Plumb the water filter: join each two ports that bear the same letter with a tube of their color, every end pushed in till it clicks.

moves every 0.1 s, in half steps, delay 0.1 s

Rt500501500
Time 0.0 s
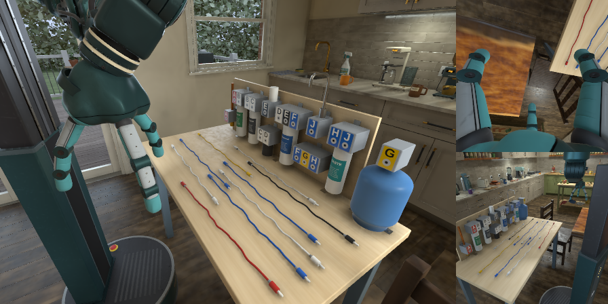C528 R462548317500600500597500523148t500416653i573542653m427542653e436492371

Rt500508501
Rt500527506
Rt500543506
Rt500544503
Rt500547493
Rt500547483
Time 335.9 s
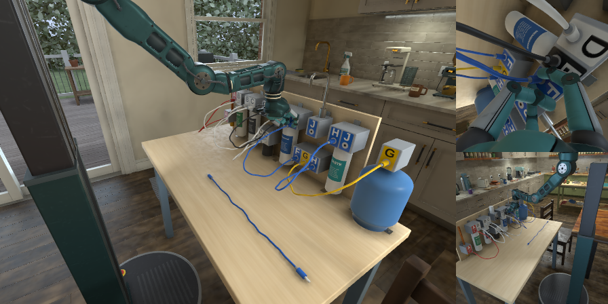C528 R562584464557575534564433539029t500529607i517510652m483510652e477532431

R499502498
hold
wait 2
Ri491495501m509495501
Ri480488490m520488491
Ri478487488m520489490
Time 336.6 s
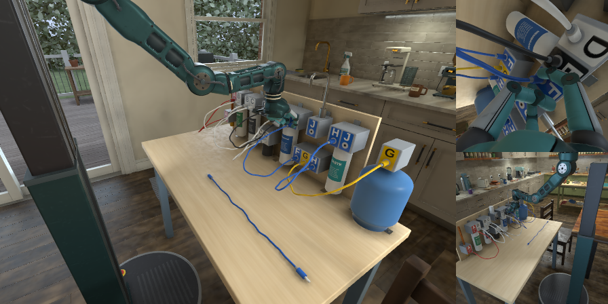C528 R562585464557575534564433539025t500529607i515508653m486508653e477532431

Ri476486484m524486484
Rm524486483
hold
hold
hold
hold
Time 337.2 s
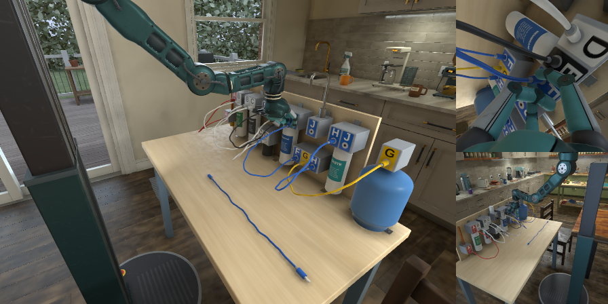C528 R562585464557575534564433539022t500529607i513507653m488507652e477532431

hold
R504498501
R509498504
R514496508
R520496511
R525496515
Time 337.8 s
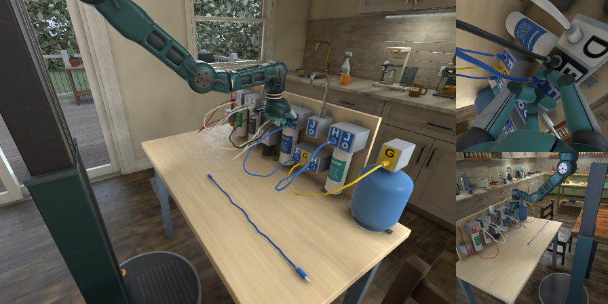C528 R562585464556575534565434539022t500529607i513507653m488507652e479530431

R529496516
R529494516
hold
R523498514
R519498515
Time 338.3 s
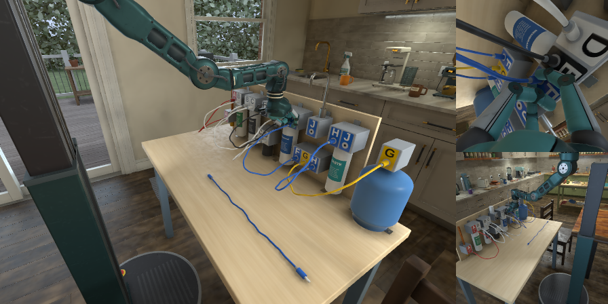C528 R563584465556576534565435539022t500529607i513507652m489507651e480528432

R519502513
R522502512
R522500510
R525498509
R522498510
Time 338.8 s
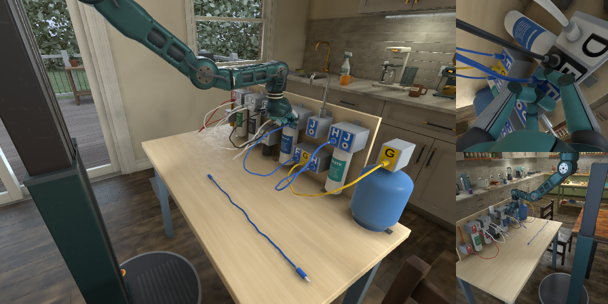C528 R563584465556575534565434539022t500529607i513508652m489507651e481528432

R520498511
R514498508
R507498504
R502498501
R497498497
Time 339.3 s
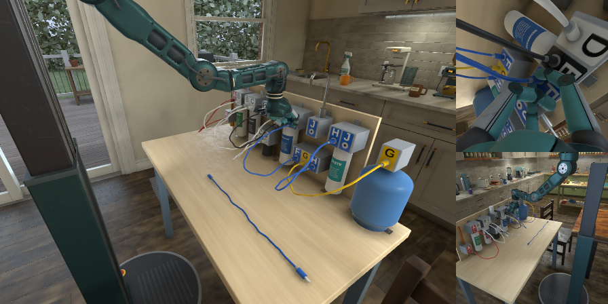C528 R563584465557575534564434539022t500529607i513508653m488507652e479530431

R497498497
hold
hold
hold
Ri496498497m505497496
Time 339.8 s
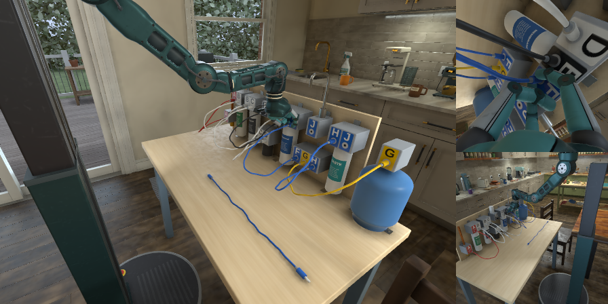C528 R563584464557575534564433539022t500529607i513508653m488507652e478531431

Ri504502500m493504500
Ri505503500m490506500
R498498499m490506500
Ri501501500m497502500
Ri498499500m503498501
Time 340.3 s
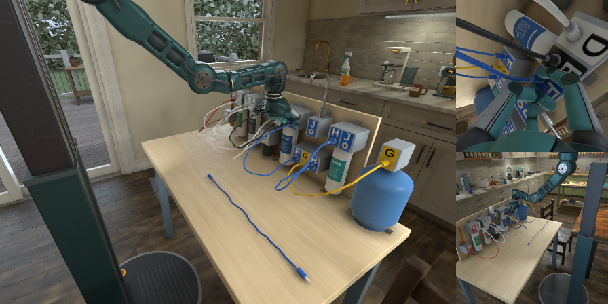C528 R562584464557575534564433539033t500529607i518510653m479512652e478531431

Rm506497501
hold
hold
hold
R489474493500498500500
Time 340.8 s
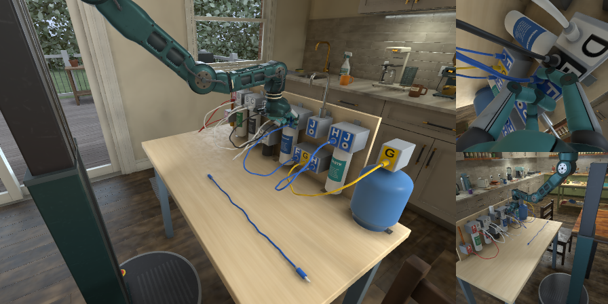C528 R562584464557575534564433539027t500529607i516509653m484509653e478531431

R477452486500494500500
R460460477502484499500
R445486473503470497500
R439504472503462497500
R441512472501462496500
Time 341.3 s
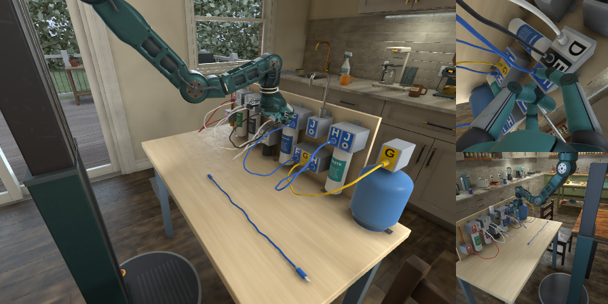C528 R552577459551573545554432549027t500529607i516509653m484509653e470540425

R444516475503462497500
R444518477503460497500
R444518477502460499500
R440520476502460499500
R437524479502462499500
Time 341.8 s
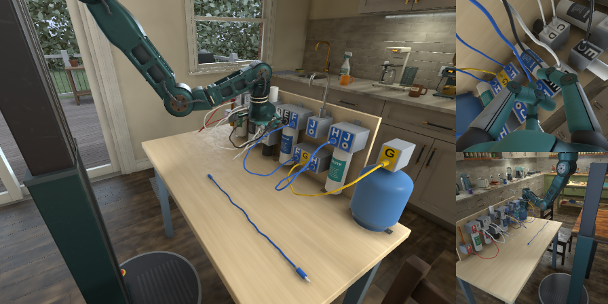C528 R536582453534571562533429563027t500529607i516509653m484509653e460547418

R435530481502462499500
R432534484500460500500
R429540488500460500500
R425546493500460500500
R423554494500462500500
